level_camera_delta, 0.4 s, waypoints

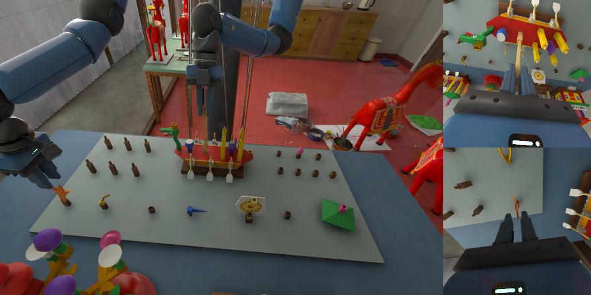R -423 424 306, -5 100 0, -7 0 -100, 20. L -37 323 487, -2 94 -34, 100 -1 -6, 13. Base. Camera 560, 3 69 72, 100 -4 0

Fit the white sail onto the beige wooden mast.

R500500500 L500494499500500500506 B500500500
